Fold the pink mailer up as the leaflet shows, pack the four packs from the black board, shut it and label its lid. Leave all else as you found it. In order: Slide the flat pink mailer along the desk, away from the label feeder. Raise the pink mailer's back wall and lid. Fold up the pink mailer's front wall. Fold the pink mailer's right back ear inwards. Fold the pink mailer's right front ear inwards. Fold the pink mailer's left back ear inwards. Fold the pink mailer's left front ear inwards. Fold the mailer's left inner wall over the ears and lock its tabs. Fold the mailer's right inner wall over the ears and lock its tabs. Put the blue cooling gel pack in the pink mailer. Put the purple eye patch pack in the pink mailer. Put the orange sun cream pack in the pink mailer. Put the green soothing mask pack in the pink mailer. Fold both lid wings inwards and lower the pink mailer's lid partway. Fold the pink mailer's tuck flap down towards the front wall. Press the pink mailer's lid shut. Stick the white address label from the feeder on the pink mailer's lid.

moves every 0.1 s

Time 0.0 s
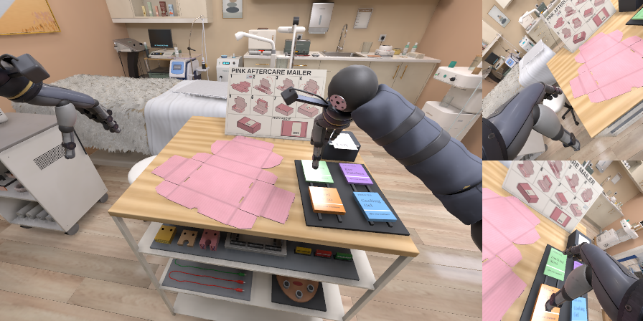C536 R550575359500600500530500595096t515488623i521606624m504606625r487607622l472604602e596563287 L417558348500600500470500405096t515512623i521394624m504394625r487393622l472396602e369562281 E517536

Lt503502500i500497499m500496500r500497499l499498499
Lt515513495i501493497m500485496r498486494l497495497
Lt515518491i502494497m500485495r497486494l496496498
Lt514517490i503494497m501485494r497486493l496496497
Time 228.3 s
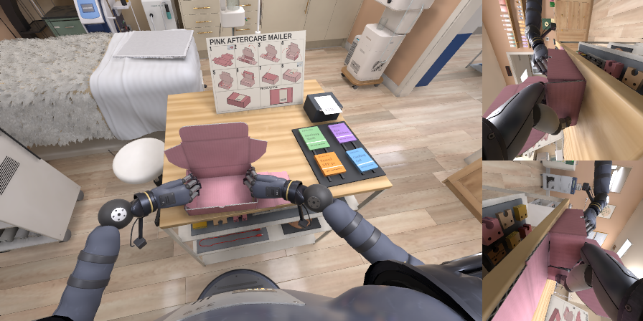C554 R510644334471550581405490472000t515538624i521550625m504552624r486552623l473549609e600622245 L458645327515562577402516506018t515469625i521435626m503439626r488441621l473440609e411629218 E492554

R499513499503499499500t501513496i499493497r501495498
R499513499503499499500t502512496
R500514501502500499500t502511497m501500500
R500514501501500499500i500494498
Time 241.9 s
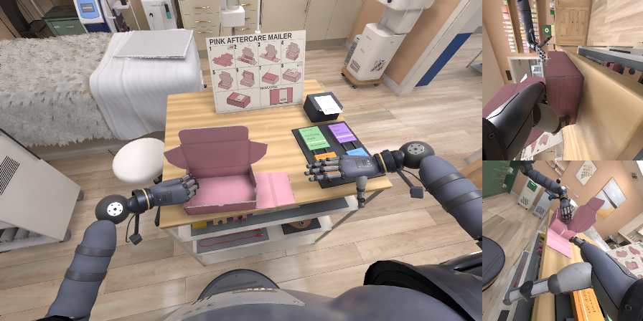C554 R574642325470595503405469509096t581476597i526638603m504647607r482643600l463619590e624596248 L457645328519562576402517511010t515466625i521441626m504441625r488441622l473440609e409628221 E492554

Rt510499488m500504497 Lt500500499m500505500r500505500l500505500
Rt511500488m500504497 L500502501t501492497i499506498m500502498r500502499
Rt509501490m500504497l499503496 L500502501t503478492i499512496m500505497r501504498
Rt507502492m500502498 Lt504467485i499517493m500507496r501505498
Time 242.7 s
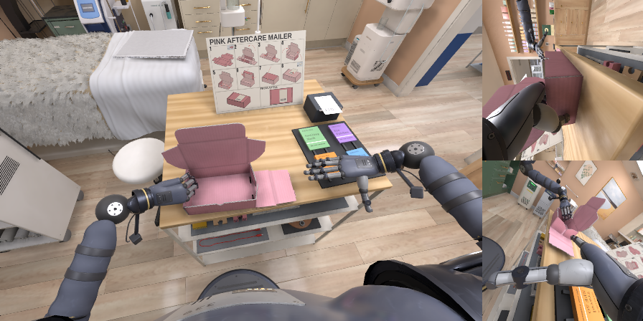C554 R574642325470595503405469508096t604482573i527644597m504652604r483645597l463620589e624596248 L456646328519562576402516511004t515463624i521444625m504444625r488444622l472447609e409628221 E492554

Rt507504489m500503496l499503496 L501501496500492499500l501501500
Rt505503491 L501501496500493500500
Rt505502487l499503496
Rt505503485l499503496
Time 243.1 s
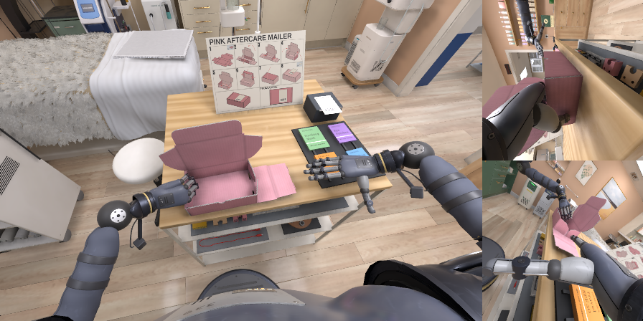C554 R574642325470595503405469508096t614489558i527644597m504655601r483645597l462622587e624596249 L456645327513562577401516503004t515463624i521444625m504444625r487444622l472447609e411629217 E492554

Rt505505487l499503496
R500502502t504505488l499503496 L500501500500500499500
R499512509500497500500t503505490 Lr501506497l501500500
R497522517500495500500t503506488 L499502500500500498500
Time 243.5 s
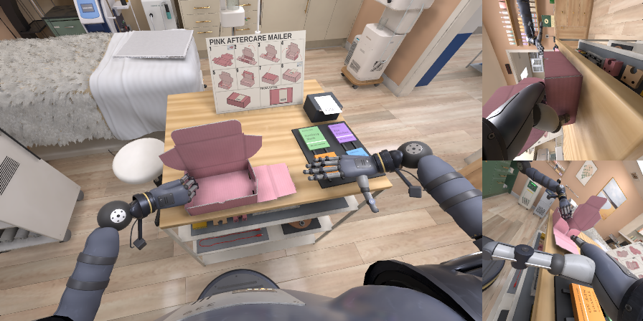C554 R574644326469595502405469507096t620496541i527644597m504655601r483645597l461625584e623597251 L456646327513562578401517504004t515463624i521444625m504444625r487444622l472447609e412629217 E492554

R496527520500495500500t502505490 L499502501500500497500
R496528517500496500500 L499502501500500497500
R497528510 L499502500500500497500
R498525505500499500500
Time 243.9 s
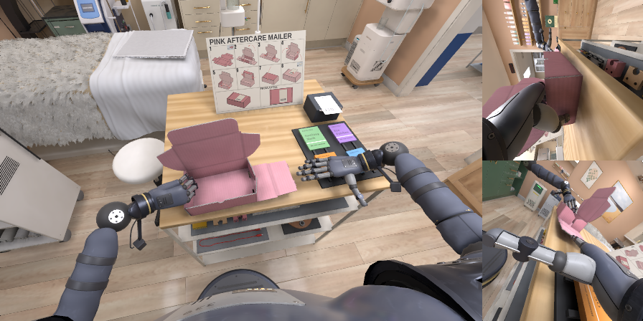C554 R573656333469595500405469501096t622501532i527644597m504655601r483645597l461625583e616604260 L456646327516561578402520504004t515463624i521444625m504444625r487444621l472447609e412629216 E492554

R499516501 L500502500500500498500
L500502500500500499500
hold
hold
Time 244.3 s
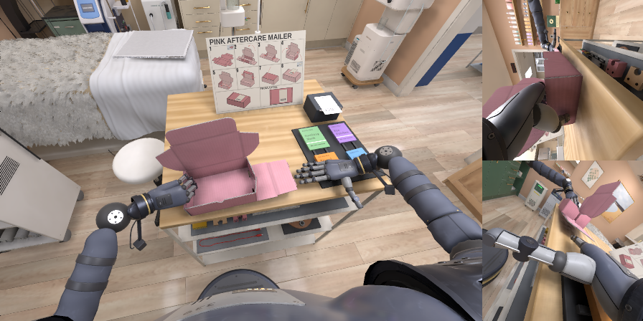C554 R572660333469595500405469501096t622501532i527644597m504655601r483645597l461625583e615606261 L456646327516560578402522504004t515463624i521444625m504444625r487444621l472447609e412629216 E492554

hold
hold
R490502498
R479505497
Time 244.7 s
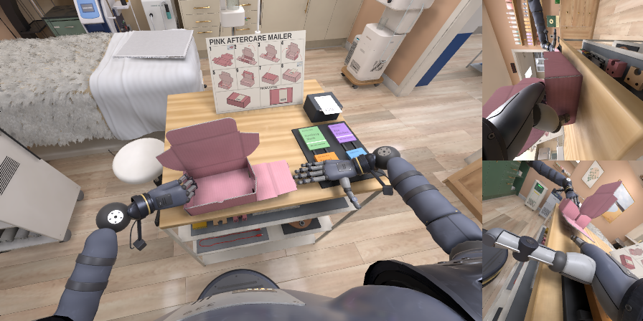C554 R569660333469595500405469501096t622501532i527644597m504655601r483645597l461625583e614606260 L456646327516560578402521504004t515463624i521444625m504444625r487444621l472447609e411629216 E492554

R473504495
R475501496
R484500497
hold
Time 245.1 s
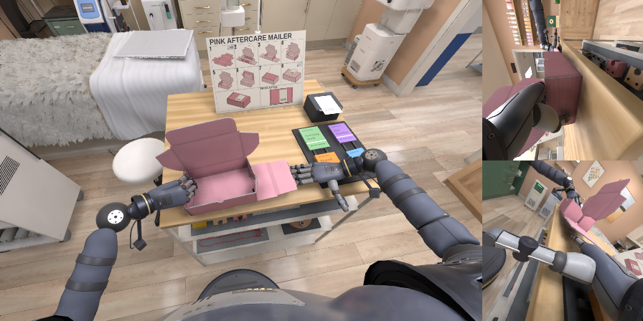C554 R561661331469595500405469501096t622501532i527644597m504655601r483645597l461625583e612609259 L456646327516560578402522504004t515463624i521444625m504444625r487444621l472447609e412629216 E492554

hold
hold
hold
Lt503469485r501505498
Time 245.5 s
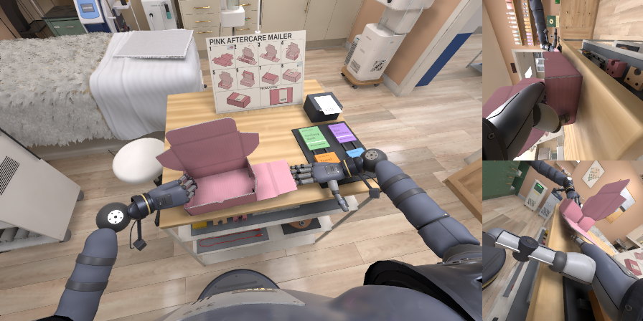C554 R561661331469595500405469501096t622501532i527644597m504655601r483645597l461625583e612609259 L456646327516560578402522504004t515463624i521444625m504444625r487444621l472447609e412629216 E492554

R501501501
hold
hold
hold
L501502501499500501500t501483494i499509497m500504498r501503499
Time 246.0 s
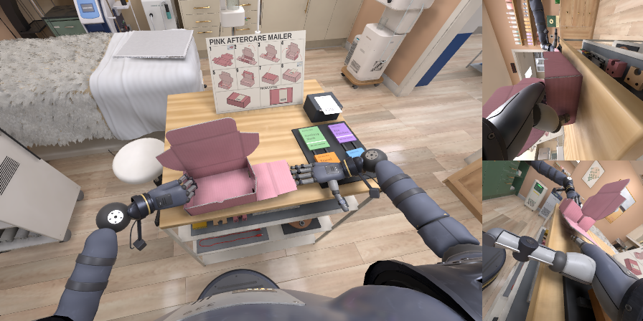C554 R561661332469595500405469501096t622501532i527644597m504655601r483645597l461625583e612609260 L456646327516560578402522504004t515463624i521444625m504444625r487444621l472447609e412629216 E492554

L501502501499500503500t500501500i500501500m500501500r500501500l500500501
L501502501499500503500t500501500i500498500m500499500r500498500l500498500
L501502501499500503500t500502500i500497500m500497500r500497500l500497500
L500501501t500503500i500496500m500496500r500496500l500497500
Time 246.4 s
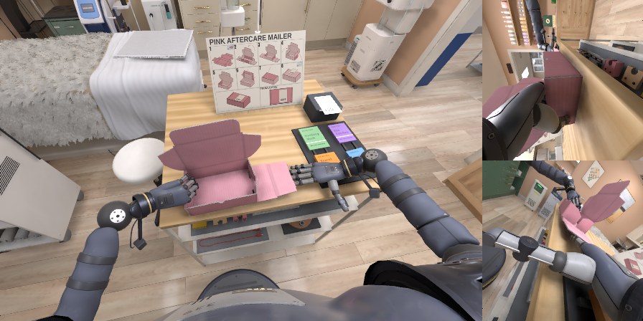C554 R561661332469595500405469501096t622501532i527644597m504655601r483645597l461625583e612609260 L456646327514562577402517503008t515465624i521441625m504442625r487442622l472445610e411629217 E492554

L500499500t500508500i500493500m500492500r500491500l500488500
Rm500502497 L500497500t500516500i500485500m500487500r500489500l501483500
L500497500t500521500i500479500m500482500r500478500l500479500
Rm500502498 L500497500t500524500i500475500m500479500r500474500l500477499
